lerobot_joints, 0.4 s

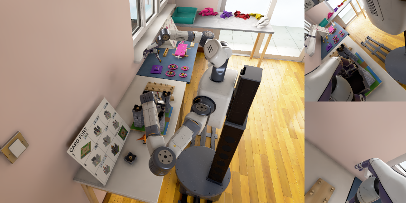R joints 117 60 -105 93 90 -63 22, 617 -316 272, 0 0 -100, 98 22 0, 96, tips 15 -13 123, 24 104 125, 6 106 125, -10 40 66, -21 39 60. L joints 92 83 -74 138 123 -71 -33, 307 207 221, 0 1 -100, -3 100 1, 55, tips 15 -12 125, 24 -81 125, 6 -81 125, -10 -42 57, -22 -41 51. Torso joints 558. Base. Camera -45 977 1060, 35 -67 -65, -90 -44 -2
{"right_j1.pos": 116.9, "right_j2.pos": 59.5, "right_j3.pos": -104.9, "right_j4.pos": 93.1, "right_j5.pos": 90.2, "right_j6.pos": -63.0, "right_j7.pos": 22.4, "right_grip.pos": 100, "right_thumb_x.pos": 15.0, "right_thumb_y.pos": -12.6, "right_thumb_z.pos": 122.6, "right_index_x.pos": 23.5, "right_index_y.pos": 104.1, "right_index_z.pos": 124.9, "right_middle_x.pos": 6.1, "right_middle_y.pos": 106.3, "right_middle_z.pos": 124.9, "right_ring_x.pos": -9.8, "right_ring_y.pos": 40.5, "right_ring_z.pos": 65.7, "right_little_x.pos": -21.4, "right_little_y.pos": 38.7, "right_little_z.pos": 59.7, "left_j1.pos": 92.3, "left_j2.pos": 82.8, "left_j3.pos": -74.1, "left_j4.pos": 138.0, "left_j5.pos": 123.2, "left_j6.pos": -70.7, "left_j7.pos": -32.7, "left_grip.pos": 57, "left_thumb_x.pos": 15.4, "left_thumb_y.pos": -11.7, "left_thumb_z.pos": 124.7, "left_index_x.pos": 24.0, "left_index_y.pos": -81.2, "left_index_z.pos": 125.2, "left_middle_x.pos": 6.0, "left_middle_y.pos": -81.3, "left_middle_z.pos": 125.4, "left_ring_x.pos": -10.3, "left_ring_y.pos": -42.0, "left_ring_z.pos": 56.6, "left_little_x.pos": -21.7, "left_little_y.pos": -41.0, "left_little_z.pos": 51.4, "t1.pos": 557.9, "forward.pos": 0.0, "left.pos": 0.0, "turn_left.pos": 0.0}

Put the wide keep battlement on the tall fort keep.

{"right_j1.pos": 116.8, "right_j2.pos": 59.6, "right_j3.pos": -104.9, "right_j4.pos": 93.1, "right_j5.pos": 90.3, "right_j6.pos": -62.9, "right_j7.pos": 22.3, "right_grip.pos": 100, "right_thumb_x.pos": 15.0, "right_thumb_y.pos": -12.6, "right_thumb_z.pos": 122.6, "right_index_x.pos": 23.6, "right_index_y.pos": 105.7, "right_index_z.pos": 123.7, "right_middle_x.pos": 6.1, "right_middle_y.pos": 106.5, "right_middle_z.pos": 124.9, "right_ring_x.pos": -9.9, "right_ring_y.pos": 40.8, "right_ring_z.pos": 65.2, "right_little_x.pos": -21.2, "right_little_y.pos": 38.8, "right_little_z.pos": 59.8, "left_j1.pos": 99.2, "left_j2.pos": 69.0, "left_j3.pos": -77.2, "left_j4.pos": 139.7, "left_j5.pos": 95.9, "left_j6.pos": -66.3, "left_j7.pos": 21.2, "left_grip.pos": 42, "left_thumb_x.pos": 15.9, "left_thumb_y.pos": -20.4, "left_thumb_z.pos": 124.3, "left_index_x.pos": 23.5, "left_index_y.pos": -77.4, "left_index_z.pos": 124.5, "left_middle_x.pos": 6.6, "left_middle_y.pos": -76.4, "left_middle_z.pos": 124.1, "left_ring_x.pos": -10.5, "left_ring_y.pos": -42.2, "left_ring_z.pos": 56.4, "left_little_x.pos": -20.9, "left_little_y.pos": -40.2, "left_little_z.pos": 52.1, "t1.pos": 558.2, "forward.pos": 0.0, "left.pos": -0.1, "turn_left.pos": 0.0}
